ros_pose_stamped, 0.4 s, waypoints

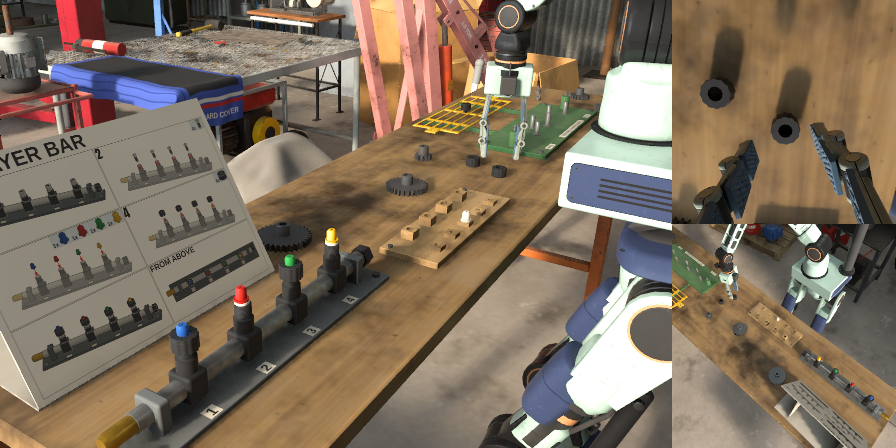R 355 -330 66, 0 1 -100, -94 -34 -1, 56. Base. Camera -115 1066 528, 49 -77 -41, -84 -54 1
pose: {position: {x: 0.3553, y: -0.3303, z: 0.0656}, orientation: {x: -0.818, y: 0.575, z: 0.002, w: 0.005}}
gripper: {position: 0.0558}
base: {forward: 0.0000, left: 0.0000, turn_left: 0.000}

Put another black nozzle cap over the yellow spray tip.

pose: {position: {x: 0.3549, y: -0.3321, z: 0.0572}, orientation: {x: -0.817, y: 0.576, z: 0.000, w: 0.003}}
